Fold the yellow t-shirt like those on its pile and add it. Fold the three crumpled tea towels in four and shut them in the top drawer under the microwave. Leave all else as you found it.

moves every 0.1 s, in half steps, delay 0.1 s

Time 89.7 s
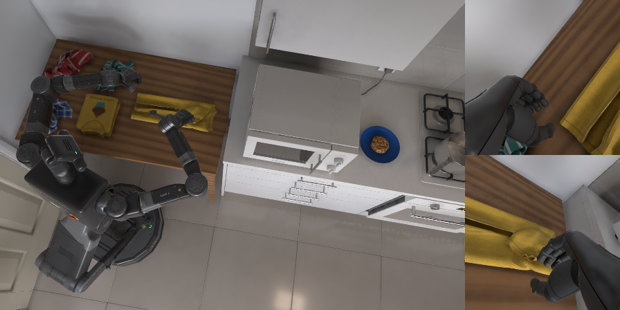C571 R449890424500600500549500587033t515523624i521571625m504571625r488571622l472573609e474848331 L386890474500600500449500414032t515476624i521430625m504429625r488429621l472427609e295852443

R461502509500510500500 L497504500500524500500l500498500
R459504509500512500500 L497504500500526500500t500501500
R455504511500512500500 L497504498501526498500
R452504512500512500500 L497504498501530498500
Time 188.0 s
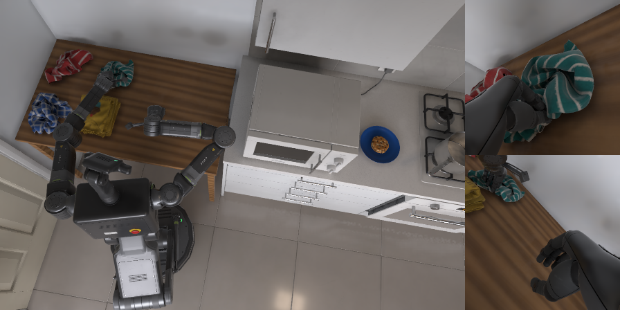C571 R419873419499600509489491599027t515526624i521568625m504568625r487568622l472570609e501838383 L350911488498600505528505404000t515458626i521452625m506447626r488453622l472452609e325861389

L508452489503504500500
L510450493504508501500
L509452491504512501500
L511452491504514501500
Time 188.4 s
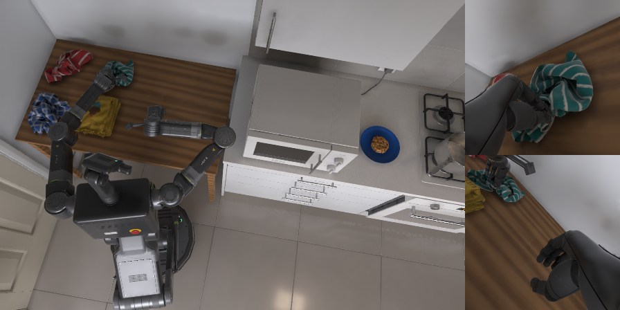C571 R419872418499600509489491599027t515526624i521568625m504568625r487568622l472570609e501838383 L352902486498600507526507404000t515458626i521452625m506447626r488453622l472452609e321858388

L510454493507514500500
L509456494507512500500
L508462496504510501500
L506466495504508501500e494482498
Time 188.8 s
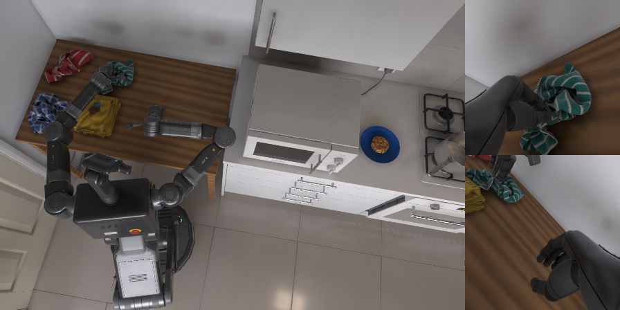C571 R419872418499600509489491599027t515526624i521568625m504568625r487568622l472570609e501838383 L354893485498599512516512402000t515458626i521452625m506447626r488453622l472452609e317855388

L505472496504508501500
L501484496
hold
L500498497
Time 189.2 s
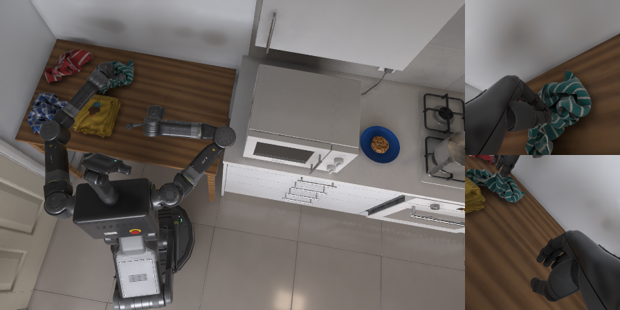C571 R419872418499600509489491599027t515526624i521568625m504568625r487568622l472570609e501837383 L356888485498599514511514402000t515458626i521452625m506447626r488453622l472452609e316852387

hold
hold
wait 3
L505486504503502500500
L512472507506504499500
